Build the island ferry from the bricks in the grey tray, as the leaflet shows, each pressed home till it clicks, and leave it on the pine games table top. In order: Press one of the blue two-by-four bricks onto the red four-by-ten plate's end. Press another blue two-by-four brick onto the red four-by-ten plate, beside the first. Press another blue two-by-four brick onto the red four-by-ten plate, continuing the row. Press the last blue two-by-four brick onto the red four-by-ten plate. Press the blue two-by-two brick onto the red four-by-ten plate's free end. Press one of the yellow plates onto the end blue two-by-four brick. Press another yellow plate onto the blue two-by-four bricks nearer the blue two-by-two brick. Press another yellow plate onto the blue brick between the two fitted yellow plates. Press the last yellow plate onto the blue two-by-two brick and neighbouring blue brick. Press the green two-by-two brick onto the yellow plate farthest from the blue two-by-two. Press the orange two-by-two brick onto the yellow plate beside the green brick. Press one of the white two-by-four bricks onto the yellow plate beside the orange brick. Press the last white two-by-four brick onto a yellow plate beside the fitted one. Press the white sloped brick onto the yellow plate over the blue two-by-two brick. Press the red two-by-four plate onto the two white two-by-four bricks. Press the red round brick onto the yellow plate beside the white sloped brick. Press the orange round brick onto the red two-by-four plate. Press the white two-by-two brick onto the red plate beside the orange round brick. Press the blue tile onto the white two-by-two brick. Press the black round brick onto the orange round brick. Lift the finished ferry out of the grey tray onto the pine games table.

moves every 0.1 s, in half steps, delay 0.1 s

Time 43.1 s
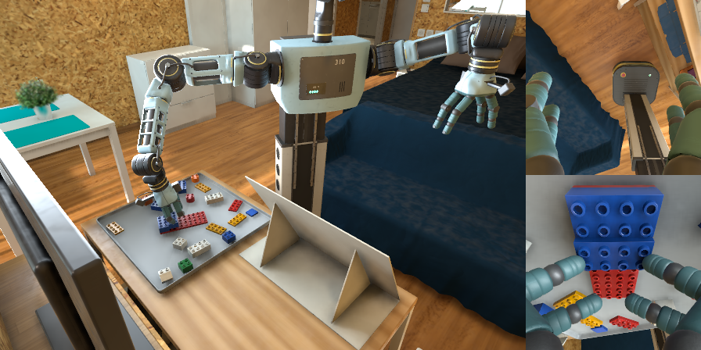C531 R428673473525596510465499594046t519469614i519532615m481519608r481481608e428567522 L631585451500600500403500477112t519566631i519434631m481434631r481566631e661543520

R502504502t500511494i500481487m500496497r500504497
R502506502t500513493i500479486m500495497r500505497
R502510502t500514493i500478486m500495498r500505498
R502518504i500477485
R502524504
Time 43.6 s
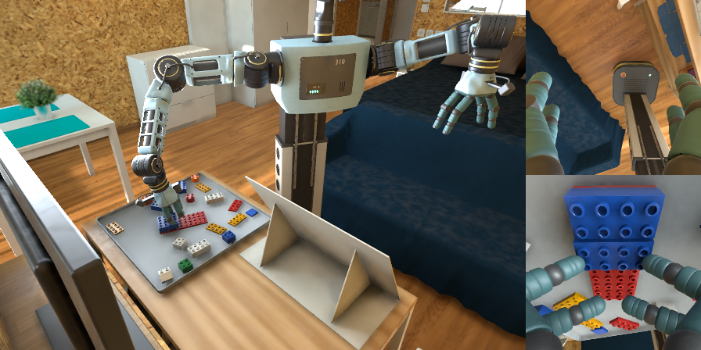C531 R428674473525596510465499594046t519469615i519532615m481514605r481486605e428568521 L631585452500600500403500477112t519566631i519434631m481434631r481566631e661543520

R504528504
R502526502
Rt500516491i500478487
hold
hold
